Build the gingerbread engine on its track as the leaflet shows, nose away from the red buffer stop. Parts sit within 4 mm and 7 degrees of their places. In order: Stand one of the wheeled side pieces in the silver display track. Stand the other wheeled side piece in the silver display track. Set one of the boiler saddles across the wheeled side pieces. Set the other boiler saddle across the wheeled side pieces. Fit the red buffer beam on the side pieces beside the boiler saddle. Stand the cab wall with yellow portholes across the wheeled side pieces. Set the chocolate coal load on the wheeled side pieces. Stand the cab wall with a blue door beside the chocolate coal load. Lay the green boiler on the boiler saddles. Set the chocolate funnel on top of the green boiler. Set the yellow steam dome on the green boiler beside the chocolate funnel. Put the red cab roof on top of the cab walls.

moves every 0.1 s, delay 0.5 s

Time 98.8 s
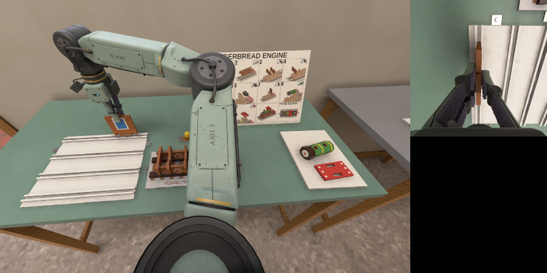C548 R419594364500600500508500400008e504544335 E495548

R540479484499481500500
R538481484499480500500
R537482485499479500500
R535483485500480499500
R534484486499480499500
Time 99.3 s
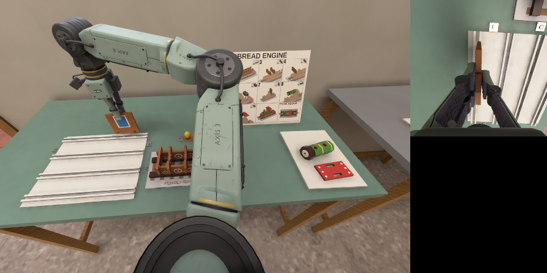C548 R424589362500600500515500401008e509542333 E495548

R533484486499480499500
R532484487499480500500
R531485487499480500500
R532485488499479499500
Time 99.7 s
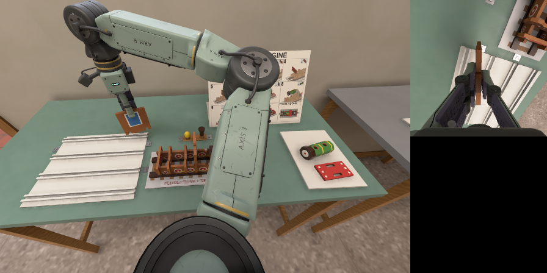C548 R440581356499600500541501409008e524540329 E495548

R532485488500479499500e523498485
R531485487500480499500e525493480
R531485487499480500500e523494480
R531484487499480500500e523493478
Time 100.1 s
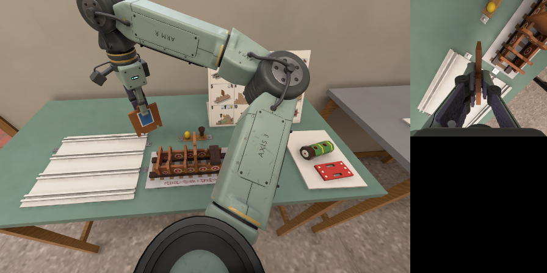C548 R453574350499600500565501424008e536540324 E495548

R533484487499480499500e523493477
R535483486500480499500e524490472
R535485485499480500500e524494472
R536488485499481500500e524496470
